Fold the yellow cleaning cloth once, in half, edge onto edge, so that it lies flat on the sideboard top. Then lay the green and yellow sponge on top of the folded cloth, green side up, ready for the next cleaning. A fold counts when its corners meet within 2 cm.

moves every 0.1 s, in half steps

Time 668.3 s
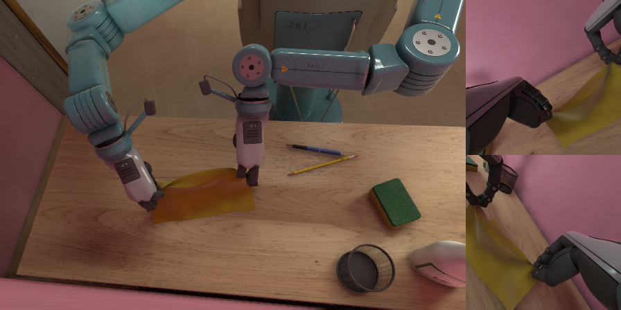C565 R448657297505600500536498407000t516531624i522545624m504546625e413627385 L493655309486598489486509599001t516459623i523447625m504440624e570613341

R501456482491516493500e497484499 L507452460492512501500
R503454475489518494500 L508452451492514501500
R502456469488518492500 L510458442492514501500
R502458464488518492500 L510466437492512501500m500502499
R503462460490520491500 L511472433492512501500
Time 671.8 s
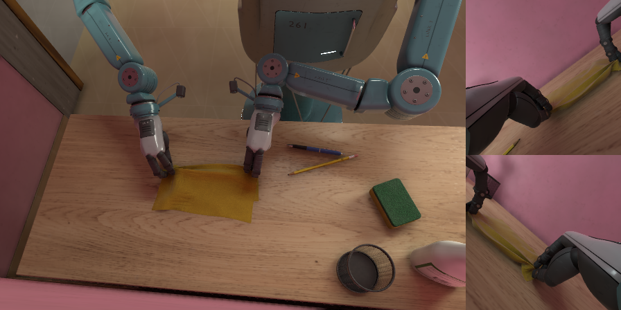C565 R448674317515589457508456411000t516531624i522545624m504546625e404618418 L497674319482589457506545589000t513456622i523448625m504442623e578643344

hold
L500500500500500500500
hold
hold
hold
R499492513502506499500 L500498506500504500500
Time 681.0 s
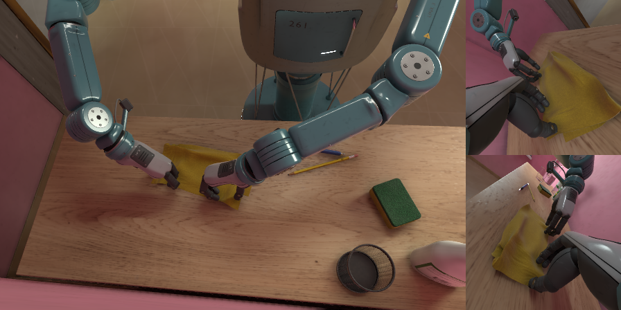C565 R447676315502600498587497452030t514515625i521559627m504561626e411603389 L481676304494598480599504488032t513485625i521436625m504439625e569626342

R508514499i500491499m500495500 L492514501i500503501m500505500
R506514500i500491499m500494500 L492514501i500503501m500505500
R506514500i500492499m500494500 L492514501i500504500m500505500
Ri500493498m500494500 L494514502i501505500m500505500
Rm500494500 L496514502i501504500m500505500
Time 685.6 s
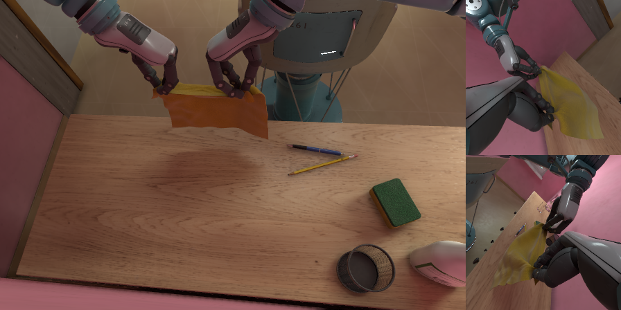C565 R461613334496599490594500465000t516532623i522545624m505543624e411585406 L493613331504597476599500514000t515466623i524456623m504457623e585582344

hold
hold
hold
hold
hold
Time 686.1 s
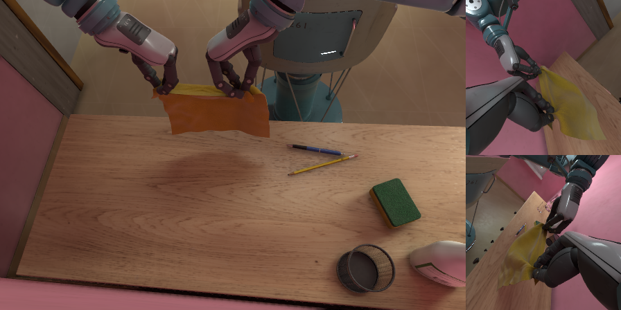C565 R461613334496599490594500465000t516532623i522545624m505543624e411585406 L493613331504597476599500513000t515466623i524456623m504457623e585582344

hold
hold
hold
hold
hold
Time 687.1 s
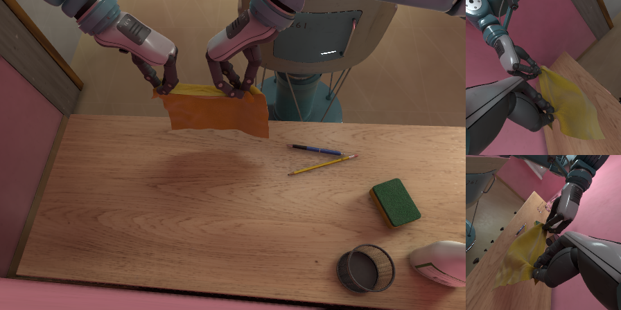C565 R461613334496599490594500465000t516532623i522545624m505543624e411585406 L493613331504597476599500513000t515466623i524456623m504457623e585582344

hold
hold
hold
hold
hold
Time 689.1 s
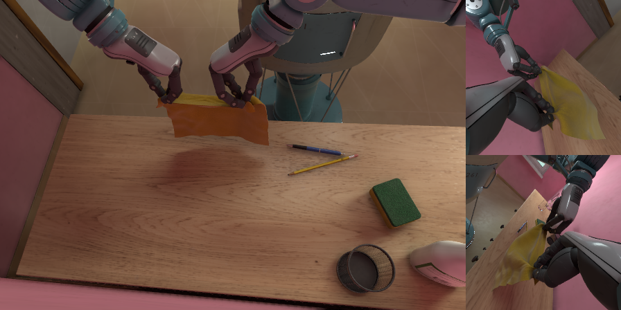C565 R461621333497599488594499465000t516532623i522545624m505543624e409589407 L493621330503597474599500513000t515466623i524456623m504457623e587584342

R500568474494500500500 L502568473496500502500
R498562460494500500500 L501562461496500502500
R500554448494500500500 L500554448496500500500e502528490
R499546442492500501500 L499548440496500500500
R499544440491500499500 L499544440496500502500
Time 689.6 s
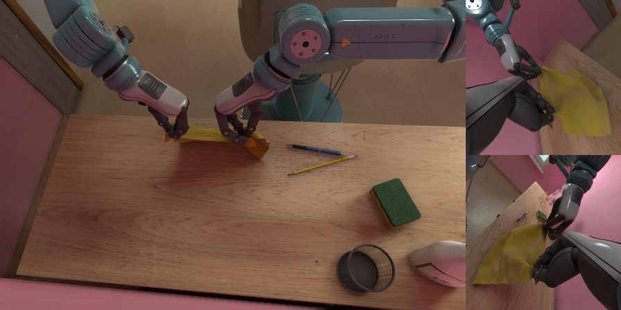C565 R461636322496598483594498465000t516532623i522545624m505543624e410591401 L493636319503596471599501513000t515466623i524456623m504457623e587593339

R497548441493500499500 L499548440496500502500
R498552442494502500500 L498552442496500502500
R497552447492502501500 L497552447494500502500
R498552449492500501500 L498552449
R497552447492500501500 L497554447496500500500
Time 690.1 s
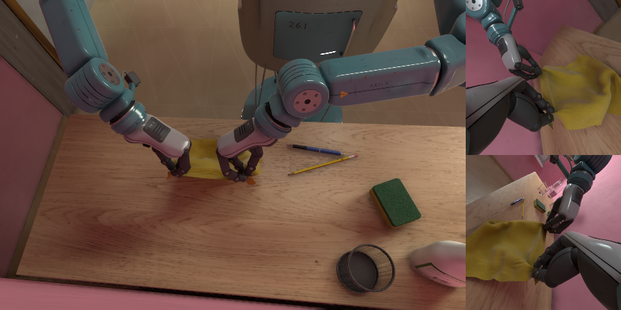C565 R460649308496597477594496465000t516532623i522545624m505543624e413592390 L492649304501595468599503513000t515466623i524456623m504457623e586604337

R497554447494500500500 L496554445496500500500
R497554447493500499500 L496552445494500502500e485550500
R496552445493500499500 L496550445494500502500e481552501
R496548443492502501500 L498550442e476544506
R497546441492502501500 L499548440496498502500
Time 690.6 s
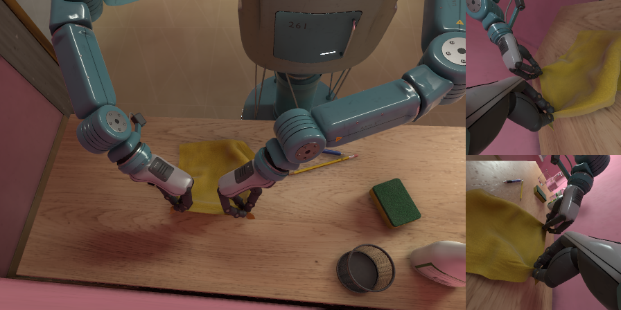C565 R459663293495596471594494465000t516532623i522545624m505543624e418599378 L491663290501594465599504513000t515466623i525456623m504457623e580616337

R499544440492500501500 L499544440494498502500
R499546446494500500500 L497544447494500500500
R499546455494500500500 L497544456
R497540471 L498540470496500502500
R498532486496500500500 L499532483
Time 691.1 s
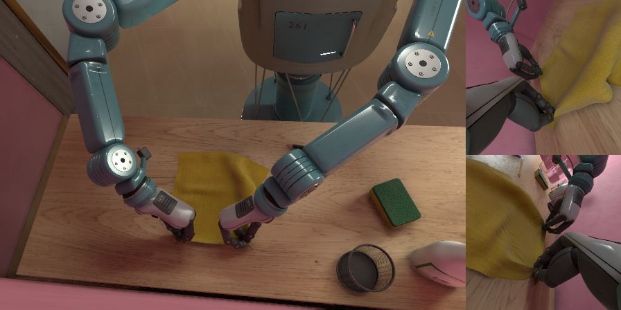C565 R459675280495594467594493466000t516532623i522545624m505543624e424608368 L491674277500592462599506513000t515466623i524456623m504457623e571624341

R500518496 L501518493
Rt501517495
hold
hold
R496508500t501514496i498493497m500500499 L504510498t502487496i496505498m501500500
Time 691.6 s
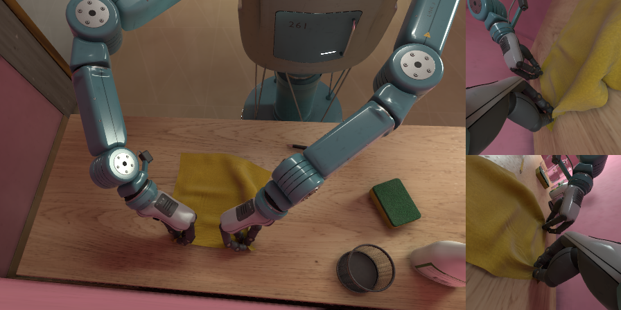C565 R459676280495594465594492466000t516532624i522545624m505544624e424610368 L491676277499592461599507513000t515466623i524456623m504457623e570625342

Rt500502499i500509502m499514502 L506510498t501499499i497491502m500487502
R494510500t500488501i500525503m499529502 L507510497t501513501i499476503m498470503
R492508501t500483501i500531502m500531501 L507510495t502518501i499468502m500469501
R492510501t500484501i500533500 L507510495t501517501i500465500
R493510499t501488501i499526497 L506510498i500469498
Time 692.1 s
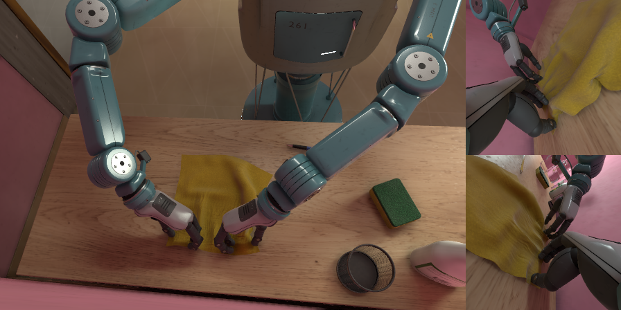C565 R458676280495594465594492466039t514523624i521576626m504577625e424610368 L492676276499592461599507513040t514479624i521424625m504424625e571626341

R492510501t501488500i499513497 L508510499t501509501i499480497m501497500
R492510501t502488500i500501500 L509508496t502510501i499494499
R490510502t502488500i501495501 L511508495t503510501i500505502
R490510502t503490501i501494502 L511510495t504510501i501509503
R490510502t503491501 L509510496
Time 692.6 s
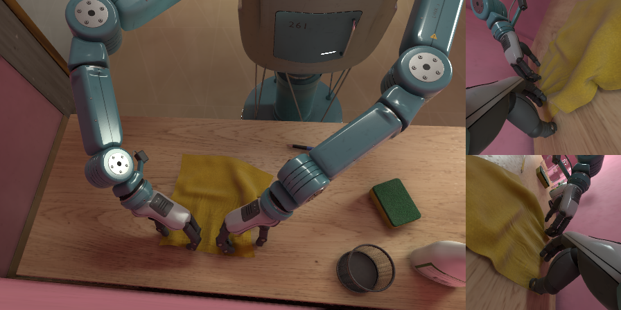C565 R456676280495593465594492466050t513514624i521579625m504578625e424610368 L493676276499592460599506513047t513483624i521419625m504422625e573626340

R490510502t504493501 L510510498t505509501
R490510502 L510510498
R491510504t503498501 L509510496
R491512504t503498501 L509510496t506508500
R490512502 L512510497
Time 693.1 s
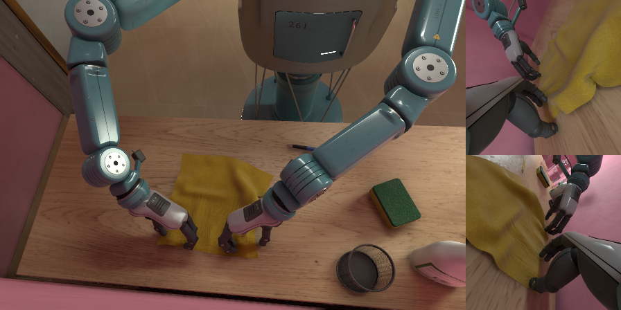C565 R455676280495593465594492466047t514516624i522578626m504578625e423610369 L495676276499592460599506513049t514485624i521421626m504422625e574625340

R490512502t504496501 L512510497
R490512502
L506512498
Rt504493501 Lt505506501
Rt504492501
Rt504491500
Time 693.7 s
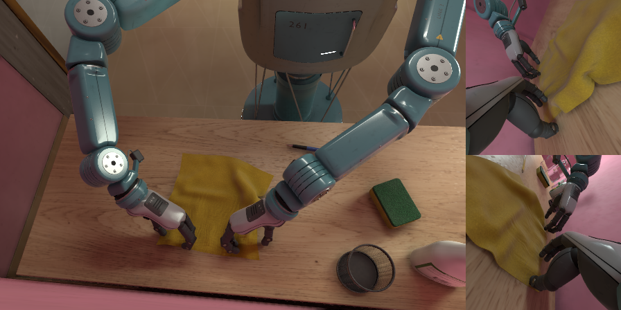C565 R454676280495593465594492466045t515519624i522578626m504578625e423611369 L496676276499592460599506513049t515485624i521421626m504422625e576625339

Rt504490500
L506500498t501497501i500507500m500506500
Rt504490501 L508480499t500490500i500512499m500511500
L510460504503492503500t500489500i500514500m500512500
L511452515509480505500t499488500i500513500m500512500e532458489
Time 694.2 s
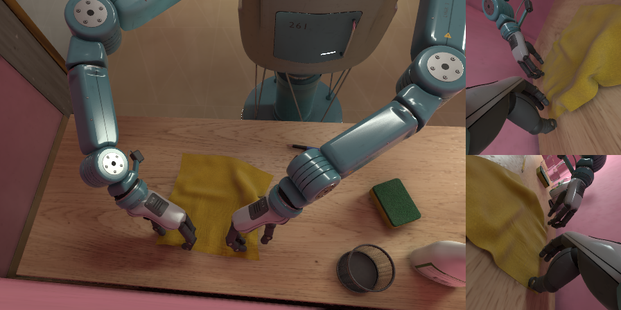C565 R454676280495593465594492466048t515515624i522578626m504578625e423611369 L497670277500593462598507517027t515476625i522434626m504433626e579623338

L513460527513470505500t500489500m500511500
L515470535514466507500t500489500i500507500m500506500
L515480541514466507500t500495500m500504500
L516484543516466506500t500499499i500502499
L517488545516466506500t500498499
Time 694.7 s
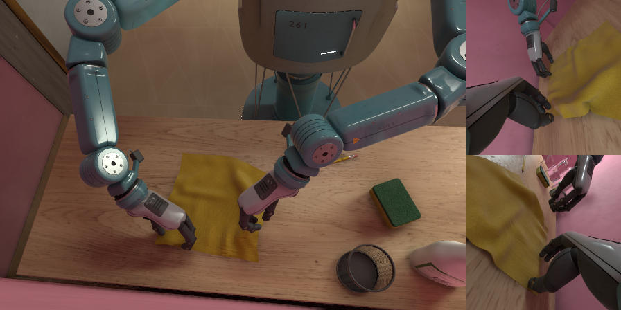C565 R454676280495593465594492466049t515514625i522578626m504578625e423610369 L502664287504597474588508546008t515466624i521443625m504443626e588614336

L517486545516466506500t500498500
L515490546516466506500
Rt504494500 L513492547516466506500
L509500548516466506500e508488499
L504510546516466506500
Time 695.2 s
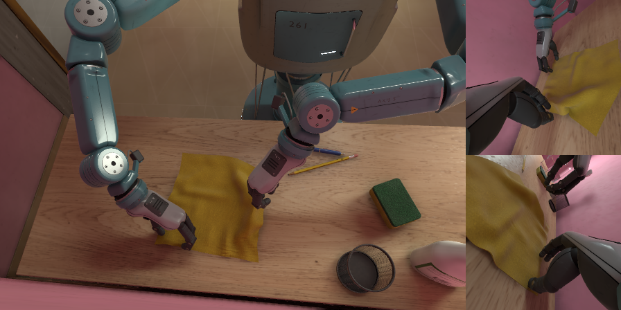C565 R454676280495593465594492466049t515514624i522578626m504578625e423610369 L506662300504599488570506571006t515464625i522443625m504443626e593611335

L499522544516466506500
L494530542516466506500
Rt503495501 L491538536513470505500
L491548530510478504500
L494552522505488502500
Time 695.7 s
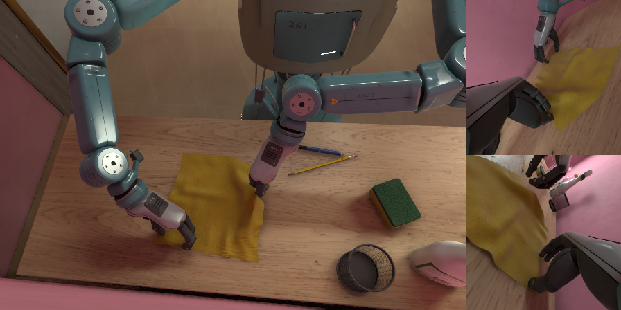C565 R454676280495593465594492466049t515515625i522578626m504578625e423610369 L504671310500600500550500587006t515464625i522443625m504443626e590615335

L498548512
L502534510
L507516517e506502500
Rt504495500 L512508528e511494500
L513508531
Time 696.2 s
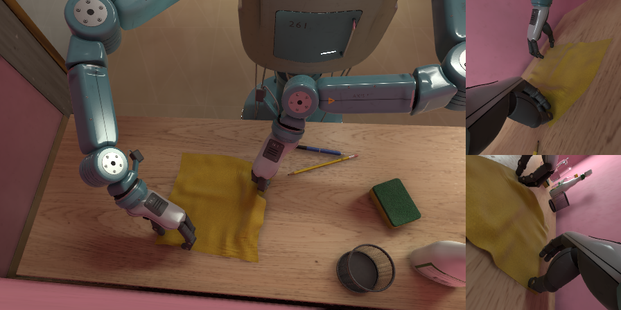C565 R454676280495593465594492466049t515515625i522578626m504578625e423610369 L506676315500600499549501587004t515462624i522443625m504443625e591618336

L514508533502500499500
L515508535
L514508533t500503501
Rt504496500 L511508532m499499500
L511502526
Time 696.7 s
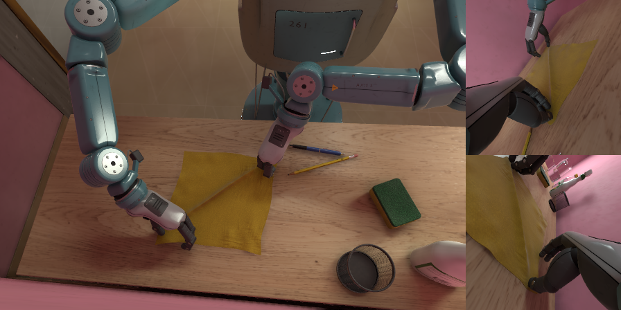C565 R454676280495593465594492466049t515515624i522578626m504578625e423610369 L509676323499600500549501587004t515462624i522443625m504443625e594619335

L506490515t500504501
L501470497503494501500
L496446484502484506500t500501500e496468500
Rt504496501 L491440467503476507500t500499499m501500500
L483450449503472507500
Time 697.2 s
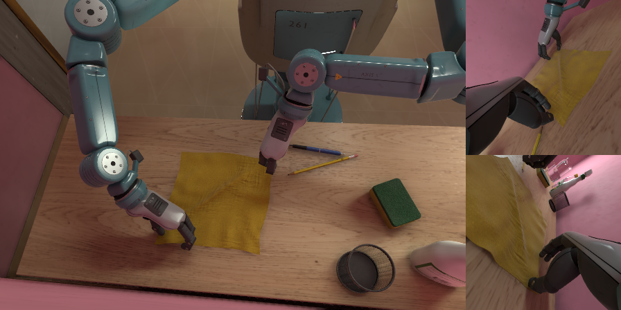C565 R454676280495593465594492466049t515515624i522578626m504578625e423610369 L508666320496600501538500592007t515464624i522443625m504442625e593614335

L477466436504472509500t500499500
L476480432504472509500
L479490446502480506500
L490496472501490502500
L497500493
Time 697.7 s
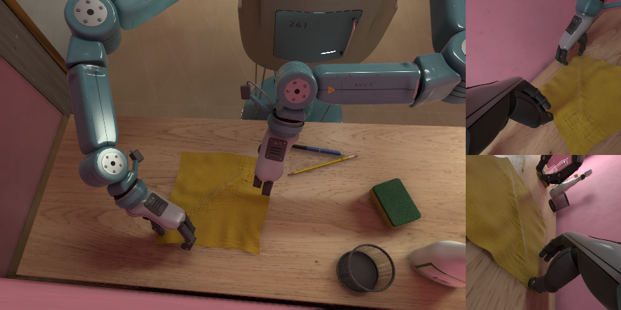C565 R454676280495593465594493466048t515515624i522578626m504578625e423610369 L504661308491600503522499598006t515464625i522443625m504442625e587613336

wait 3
Rt504496501 L499502498
L498502496
hold
L497502499
hold
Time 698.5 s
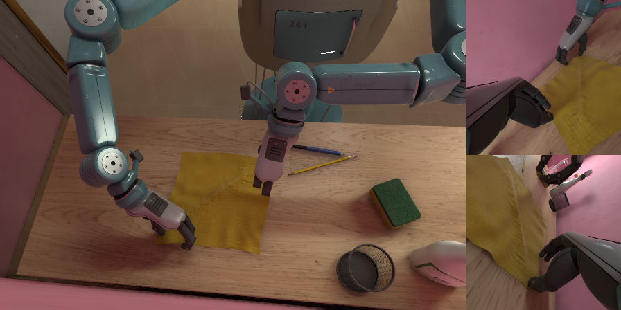C565 R454676280495593465594493466048t515515625i522578626m504578625e423610369 L503662308491600503522500598006t515464625i522443625m504442625e587613336

hold
Rt503496500 L499502498
R497500508t501504500i500495500m500495500 L498502496t500506500i500494500m500495500
R499474518501502497500t500504500 L497502493t500511500i500489500m500489500
R493452535500510494500t500505500 L496502491t500515500i500485501m500485500
R486444556498524490500t500506499i499496499 L496502491500502500500
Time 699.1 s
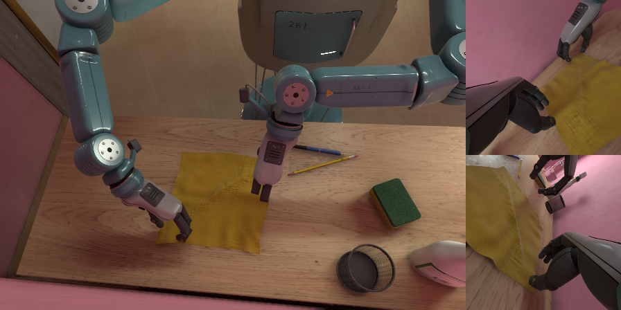C565 R453669285495594465592490461039t515519625i521573626m504573625e420606373 L503662307491600503522499598031t515476625i522430626m504430625e587614336

R476464571499532487500t500502500i499500500 L496502491
R469484580500536485500i500501500e451470594 L495504489500502500500
R466498584500536485500 L495502489
R465502586498536486500 L496502491498502501500
R469504580501532487500 L496504491
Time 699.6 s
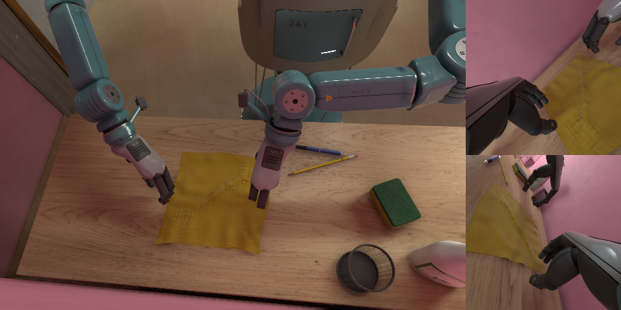C565 R444666306496594465573479435038t515521625i521574625m504573625e408600398 L502663304491600502524500597038t515480625i522427626m504426625e586614337

R473502570501528487500e476524593 L496504491499502498500
R474502563502526488500e478574598 L497502493
R478502555501522491500 L498500494
R483500542500520494500 L498500494
R485502537500518496500 L498502494
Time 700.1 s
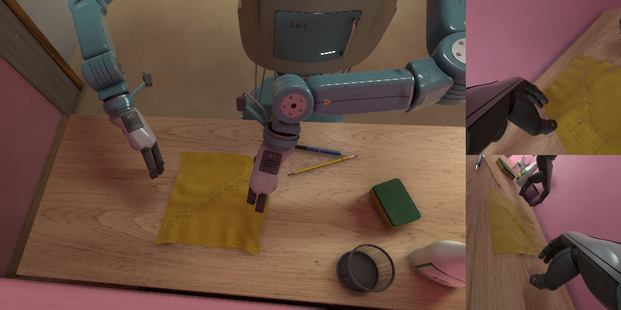C565 R440666320497594465556472422038t515521625i521574625m504573625e404624422 L501663302491600502524500597038t515480625i522427626m504426625e585614336

R481504536502516495500 L498502494
R480502541501516493500 L498502496500502500500
R476500556501524491500 L498502494e498494501
R472502564502530490500 L497502493
R495500524509532490500 L495500493
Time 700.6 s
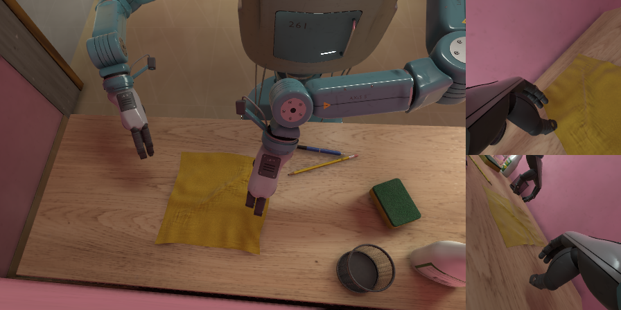C565 R434667333498594467536470412038t515521625i521574625m504573625e412645437 L500663301492600502525500597038t515480625i522427626m504426625e584614337

R525496472515528489500 L496502491500502500500
R537494448516522491500 L497504488
R533496454515518494500e467430427 L499502492
R529496462513516495500e474426433 L498500496
R523496467510514494500e487454443 L498502496
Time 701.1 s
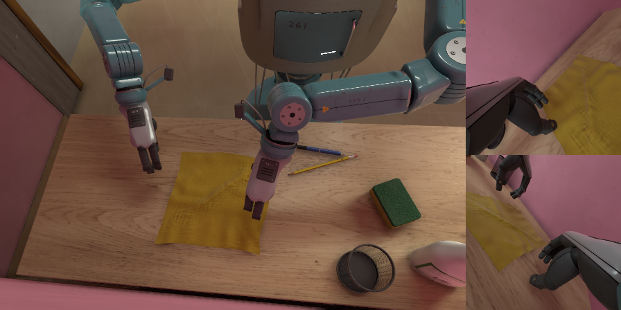C565 R442666323499598480518480404038t515521625i521574625m504573625e405631422 L500664299492600503526500597038t515480625i522427626m504426625e583614337

R516498471508514494500e500496452 L498502496
R515498474507512495500e511538454 L497500497499502498500
R520498474507510497500e519556451 L498500496
R521498472509510496500e524558444 L498502496
R529496460512516493500 L498502494
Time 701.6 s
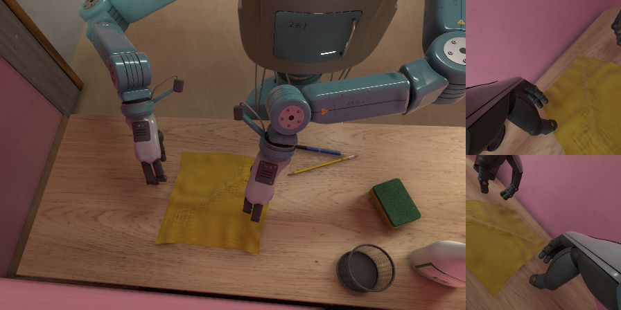C565 R447665316501599488506488401038t515521625i521574625m504573625e408639409 L499664298492600502527500596038t515480625i522427626m504426625e582614337

R537496448516520491500 L497502493
R541496444518522490500 L496502491500502500500
R538496447517522493500 L496502491
R525496468509514496500 L498502494
R510498487
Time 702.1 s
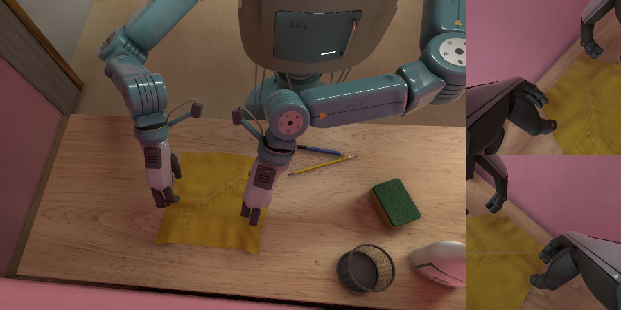C565 R456664305506600499490500401038t515521625i521574625m504573625e420647386 L499664296492600503528500596038t515480625i522427626m504426625e580615337

L500500500
R498500501500500500500
R500500500
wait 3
L502498499
L503498501
hold
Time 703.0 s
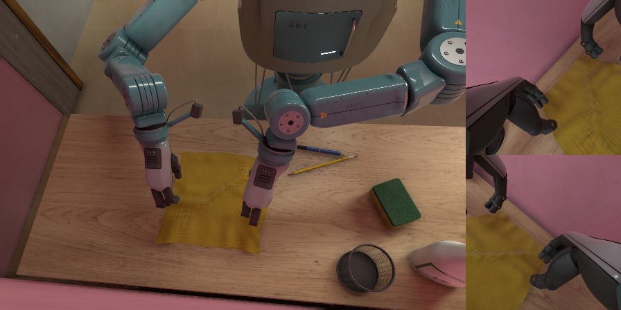C565 R455664305506600499490500401038t515521625i521574625m504573625e420647386 L499664296492600502528500596038t515480625i522427626m504426625e581615337

L500500500
hold
hold
R498520496500496500500 L501520508499496498500
R499542492501492502500 L504540516499492498500
R499552492501490502500 L504552516499490498500
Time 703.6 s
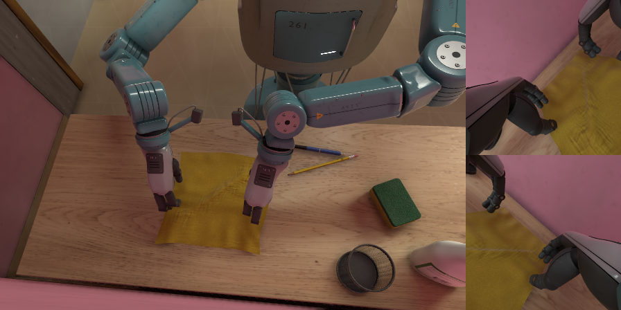C565 R455670304505600500493501400038t515521625i521574625m504573625e420649387 L499669298493600502524500597038t515480625i522427626m504426625e580617337

R500550494498492501500 L506550508499492498500
R501542497498496501500 L502544506e497534503
R500532500 L500534504e499532503
R500518500 L501520502e501520502
hold
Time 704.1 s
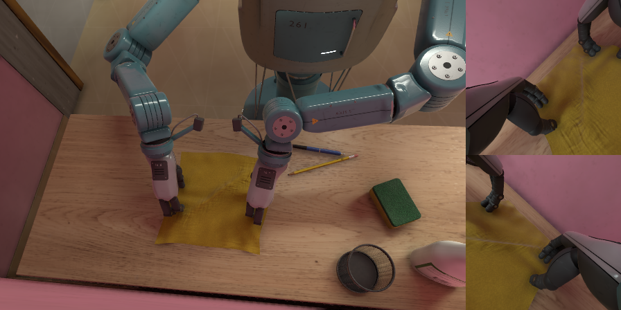C565 R455676303505600499496499400038t515521625i521574625m504573625e421651389 L500676299494600501522501598038t515479624i522427626m504426625e580623338

Rt500499500 L500514500m500501501
R500514500
Rm500501501
Rt500505500i500495500m500496501 Lt500495500i500507500m500504501
hold
Ri500494500m500495500 Li500508499m500504500
Rt500505500i500494500m500495500 Lt500495500i500508499m500505500
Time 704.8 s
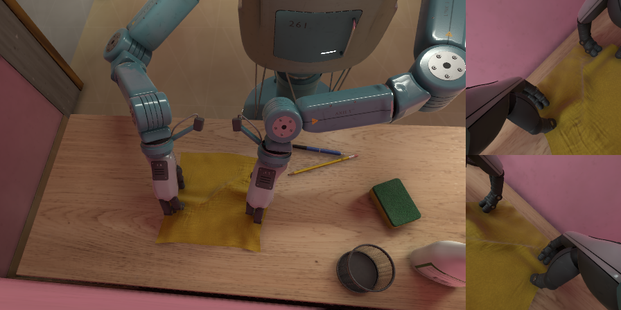C565 R455676303505600499496499400031t515523625i521568626m504568625e421651389 L500676299494600501522501598029t515477625i522435625m504431625e580623338

Rt500505500i500494500m500495500 Lt500495500
Rt500505500i500494500m500496500 Lt500495500i500505500m500504501
Rt500501500i500494500m500496501 Lt500499500i500504501m500504501
Ri500494500m500496501 Li500504500m500504500
Ri500494499m500495500 Li500506500m500504501
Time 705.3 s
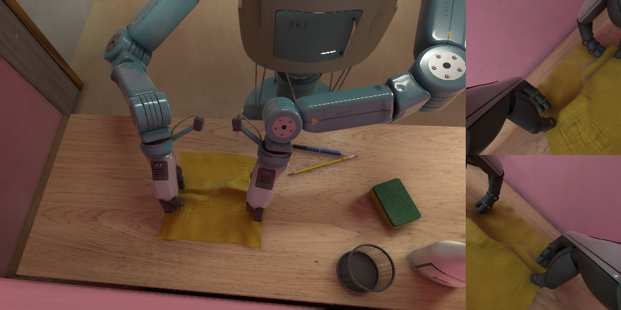C565 R455676303505600499496499400022t515523625i521558626m504561625e421651389 L500676299494600501522500598020t515475625i522443626m505437625e580623338

Ri500494500m500495500 Li500507500m500504501
Ri500494500m500495500 Lm500504501
Ri500495500m500496501 Li499507498m500504500
Ri500493499m500496501 Li499506498m500504500
Ri500494499m500496501 Li500504499m500504501
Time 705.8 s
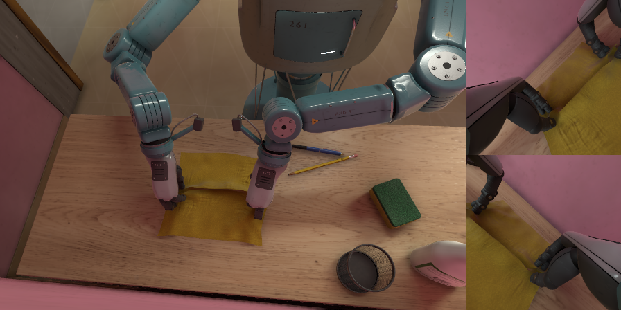C565 R455676303505600499496499400013t515523625i521550625m505553625e421651389 L500676299494600501522500598012t515475625i521452625m505444625e580623338

Rm500496500 Lm500504501
Rm500495500 Lm499504501
Rt500508499i500498499m499500500 Lm499504501
Rt501516497i499494498m500499499 Lm500504501
Rt502523494i498491496m500497498 Lt501494499i500501499m500499500
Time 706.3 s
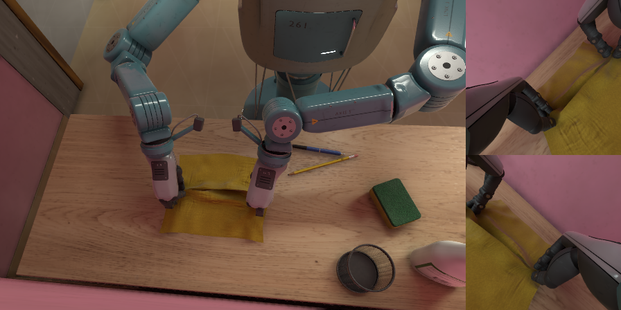C565 R455676303505600499496500400003t516528624i521543623m504549624e421651389 L500676299494600501522500598007t515475625i521453624m504453625e580623338

Rt502523494i498491496m500495498 Lt501487498i499505498m500500499
Lt502480495i498509496m500502498
Ri500490495 Lt502478494i498511495m500504498
Rt501522493m501496498
Ri497490495m501496499
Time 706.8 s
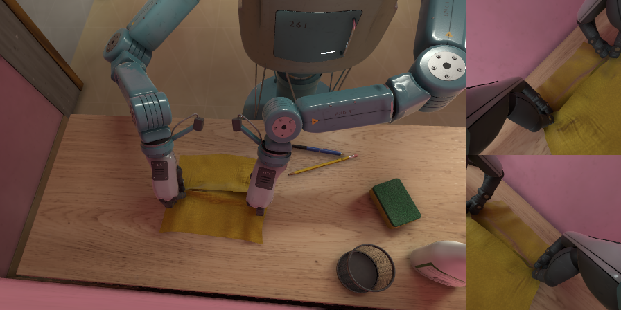C565 R455676303505600499496499400000t516531624i521545624m504545623e421652389 L500676299494600502522500598000t515469624i521455624m504454623e580623338

Lt502479493m501503499
Lm501504499
R499508498m500497498 L501508497
R499500498 L500500496
R500490500 L500488496
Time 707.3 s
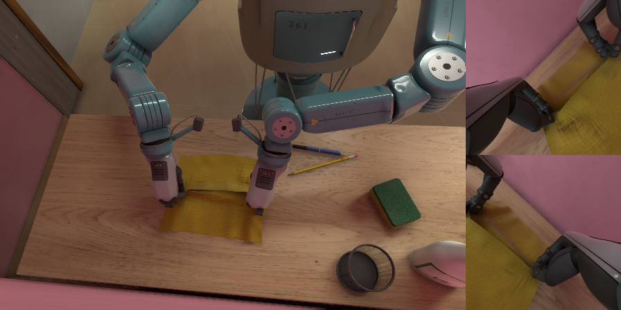C565 R455676303505600500496500400000t516531624i522545624m504544623e421651389 L500676299494600502522500598000t515469624i522455624m505455623e580623338

R500476500 L499474498t502479493
R500462500 L500460500
R500454500 L500456500
R500464500 L502464499
R500482500 L500482500
